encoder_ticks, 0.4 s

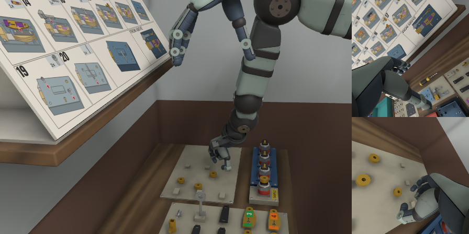R joints 112 -1 -12 106 20 14 60, 473 -377 840, 1 0 -100, 50 -87 0, 21, tips 13 16 91, 14 61 92, 5 37 62, -8 34 56. L joints 164 1 45 100 42 -30 7, 487 21 1233, 0 0 -100, -100 0 0, 81, tips 13 10 103, 18 -89 104, 3 -89 105, -11 -90 102. Torso joints 776. Base. Camera 494 501 1320, 10 -93 -34, -99 -9 -6
3320,2038,1912,3255,2278,2208,2735,21,13,16,91,14,61,92,5,37,62,-8,34,56,3915,2060,2564,3180,2524,1705,2122,81,13,10,103,18,-89,104,3,-89,105,-11,-90,102,776,0,0,2048

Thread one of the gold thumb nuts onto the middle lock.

3293,2055,1880,3218,2198,2264,2594,20,13,16,91,14,58,91,5,37,62,-8,34,55,3916,2060,2565,3181,2524,1705,2122,81,13,10,103,18,-89,104,3,-89,105,-11,-90,102,776,0,0,2048
